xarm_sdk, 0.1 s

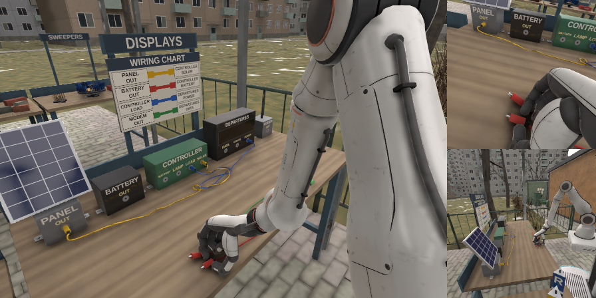R 483 87 -1, -15 40 -90, 94 35 0, 9, tips 24 45 154, 25 89 157, 9 61 105, -14 57 94, -30 56 84. Base. Camera 32 186 594, 85 -27 -44, -31 -95 -1
arm.set_servo_cartesian([482.8, 86.9, -1.2, -179.7, -25.5, 110.3])
arm.set_gripper_position(56)
arm.move_thumb(24.0, 45.0, 154.3)
arm.move_index(24.7, 89.1, 156.6)
arm.move_middle(8.8, 61.4, 105.0)
arm.move_ring(-14.0, 57.0, 93.7)
arm.move_little(-30.4, 55.6, 84.1)
base.move(0.0, 0.0, 0.0)

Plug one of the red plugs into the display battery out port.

arm.set_servo_cartesian([479.5, 93.0, -5.5, -179.6, -25.5, 110.2])
arm.set_gripper_position(53)
arm.move_thumb(24.1, 45.1, 154.3)
arm.move_index(24.5, 88.1, 156.8)
arm.move_middle(9.1, 61.6, 105.4)
arm.move_ring(-14.1, 56.9, 93.2)
arm.move_little(-30.1, 55.6, 84.2)
base.move(0.2, -0.2, 0.0)
